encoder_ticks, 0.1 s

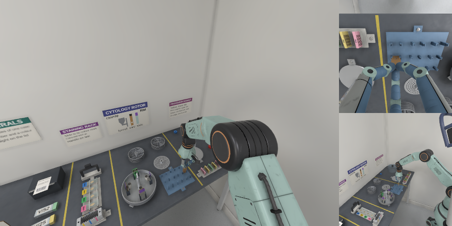R joints -6 37 81 -1 52 -76, 559 63 86, 0 0 -100, 12 99 0, 3, tips 0 -9 147, 8 5 147, -9 5 148. Torso joints 246. Base. Head -5 30. Camera 64 202 720, 87 -8 -49, -9 -100 0
1979,2475,2972,2038,2643,1178,3,0,-9,147,8,5,147,-9,5,148,246,0,0,2048,1991,2385

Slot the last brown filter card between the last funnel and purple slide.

1979,2475,2972,2038,2643,1178,0,0,-6,145,3,2,144,-3,2,144,246,0,0,2048,1991,2385
